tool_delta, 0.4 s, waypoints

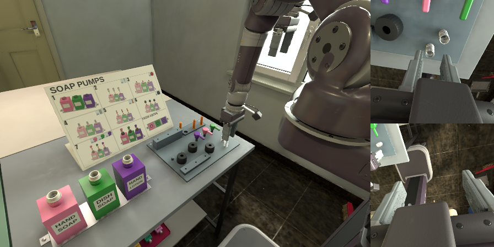R 381 157 783, 0 100 0, 73 0 68, 94. L 200 462 618, 0 100 0, 74 0 68, 31. Base. Camera 519, 3 55 83, 100 -5 0

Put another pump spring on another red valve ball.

R500500500500500500500 L499496524 B500500500
